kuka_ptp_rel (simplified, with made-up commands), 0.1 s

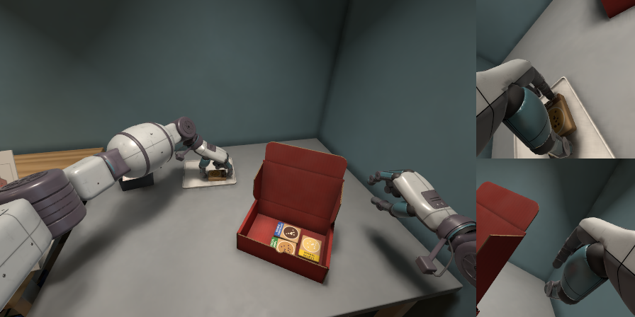R joints 25 33 11 128 41 -37 0, 697 -322 198, 74 19 -65, 62 17 76, 15, tips 22 33 153, 23 83 155, 9 54 93. L joints 98 28 -72 52 102 -59 -72, 951 160 24, 19 2 -98, -17 99 -1, 57, tips 21 -5 153, 21 -111 155, 9 -54 93. Torso joints 429. Base. Head 5 34. Camera 228 8 601, 83 7 -56, 9 -100 0

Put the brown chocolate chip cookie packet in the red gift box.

R: GRIP(14.6)
L: GRIP(53.9)
L: SET_thumb({thumb_x -0.1, thumb_y -2.9, thumb_z 0.0})
L: SET_index({index_x 0.0, index_y 2.8, index_z 0.0})
